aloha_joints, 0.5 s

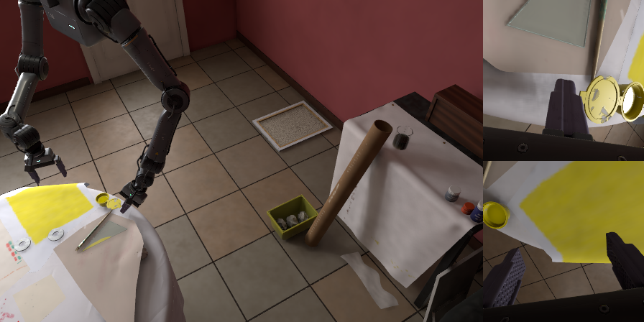R joints 22 -4 -43 63 -57 -73 -138, 387 59 193, -1 5 -100, 84 -55 -4, 94. L joints -18 33 -33 67 -6 4 -112, 250 286 25, 50 -33 -80, 18 -86 47, 0. Torso joints 703. Base. Camera 645 1347 1344, -50 -47 -72, -66 75 -4
[-0.316, 0.569, -0.580, 1.161, -0.111, 0.066, -1.957, 0.00, 0.381, -0.071, -0.754, 1.103, -1.002, -1.266, -2.412, 1.00, 0.703, 0.000, 0.000, 0.000]

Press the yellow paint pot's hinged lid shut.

[-0.347, 0.570, -0.548, 1.250, -0.121, -0.002, -1.966, 0.00, 0.382, -0.071, -0.754, 1.102, -1.001, -1.265, -2.413, 1.00, 0.703, 0.000, 0.000, 0.000]
